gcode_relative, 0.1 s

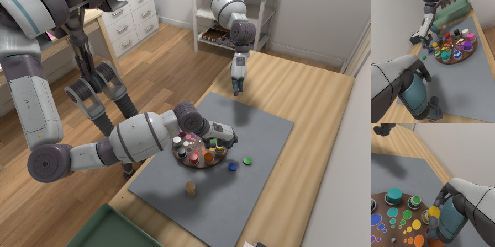R 696 -8 66, 0 0 -100, 82 57 0, 15, tips 24 33 133, 26 82 135, 9 55 79. L 614 285 118, 0 -1 -100, -51 86 -1, 28, tips 25 -25 133, 25 -91 135, 9 -54 93. Base. Camera 930 -486 846, -42 50 -76, 82 56 -8

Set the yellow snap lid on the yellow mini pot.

T1 G91 G1 X0.0 Y-0.1 Z-4.0 A0.0 B0.0 C0.0 S0.0
T2 G91 G1 X0.0 Y0.0 Z0.0 A0.0 B0.0 C0.0 S28.1
